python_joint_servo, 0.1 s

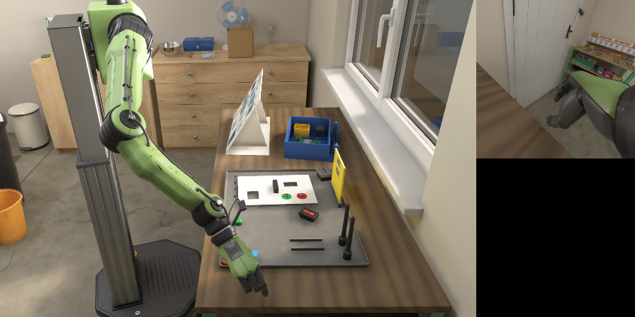R joints -33 63 65 -27 131, 268 -729 88, 35 -14 -93, 6 -98 17, 22, tips 15 21 124, 15 72 125, 6 44 74, -10 40 66. Torso joints 819. Base. Camera 37 -1356 825, 25 83 -49, 96 -29 -2
arm.servo_j([-0.574, 1.094, 1.137, -0.477, 2.279])
arm.gripper.move(0.022)
arm.move_thumb(0.015, 0.021, 0.124)
arm.move_index(0.015, 0.072, 0.125)
arm.move_middle(0.006, 0.044, 0.074)
arm.move_ring(-0.010, 0.040, 0.066)
torso.move(0.819)
base.move(0.000, 0.000, 0.000)

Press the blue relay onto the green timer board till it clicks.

arm.servo_j([-0.492, 1.021, 1.252, -0.752, 2.281])
arm.gripper.move(0.023)
arm.move_thumb(0.015, 0.020, 0.124)
arm.move_index(0.014, 0.073, 0.125)
arm.move_middle(0.006, 0.043, 0.074)
arm.move_ring(-0.010, 0.040, 0.067)
